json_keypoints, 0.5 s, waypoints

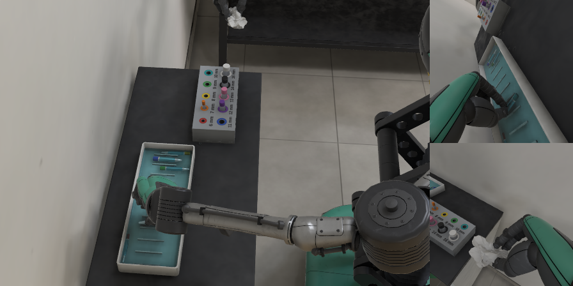R 499 -239 119, -7 36 -93, 97 23 1, 8, tips 11 29 125, 24 53 126, 5 51 128, -10 43 56, -22 42 51. L 587 285 24, 40 2 -91, -6 100 0, 0, tips 13 -43 124, 16 -54 125, 7 -45 65, -10 -42 58, -22 -41 52. Base. Camera 385 897 960, 9 -65 -75, -99 -13 0
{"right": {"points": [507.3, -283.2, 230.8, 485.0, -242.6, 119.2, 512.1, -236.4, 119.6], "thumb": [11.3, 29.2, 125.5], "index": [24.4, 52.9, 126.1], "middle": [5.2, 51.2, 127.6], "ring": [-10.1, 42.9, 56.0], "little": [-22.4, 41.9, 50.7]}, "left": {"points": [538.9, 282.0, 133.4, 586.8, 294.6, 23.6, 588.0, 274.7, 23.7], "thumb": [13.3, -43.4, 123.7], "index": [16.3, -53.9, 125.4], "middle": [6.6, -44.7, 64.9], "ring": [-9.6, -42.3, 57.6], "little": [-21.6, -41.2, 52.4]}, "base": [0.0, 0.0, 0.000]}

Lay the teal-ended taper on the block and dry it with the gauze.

{"right": {"points": [507.5, -283.0, 230.8, 489.0, -241.6, 119.3, 508.5, -237.1, 119.5], "thumb": [16.0, 49.4, 120.1], "index": [22.1, 44.7, 122.9], "middle": [5.0, 40.4, 121.8], "ring": [-10.2, 43.1, 55.3], "little": [-22.1, 41.9, 50.6]}, "left": {"points": [533.4, 282.4, 132.2, 580.9, 295.3, 22.3, 582.2, 275.0, 22.4], "thumb": [15.2, -49.8, 121.5], "index": [17.4, -47.2, 123.1], "middle": [6.6, -43.8, 68.6], "ring": [-10.5, -41.5, 60.6], "little": [-21.1, -40.5, 55.1]}, "base": [0.1, 0.0, 0.000]}
